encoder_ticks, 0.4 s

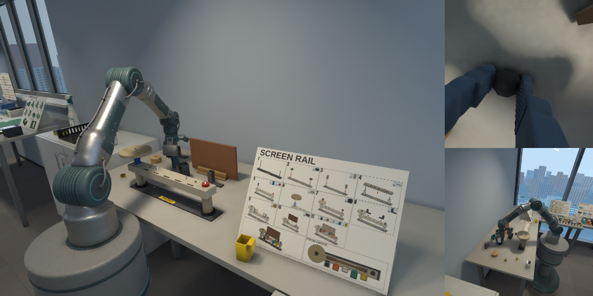R joints -37 42 89 0 49 -112, 520 367 15, 0 0 -100, -52 -85 0, 33. Torso joints 63. Base. Camera -81 -910 588, 55 77 -34, 80 -60 -7
1629,2529,3061,2051,2600,772,33,63,0,0,2048

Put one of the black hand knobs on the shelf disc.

1629,2523,3061,2051,2607,772,24,63,0,0,2048
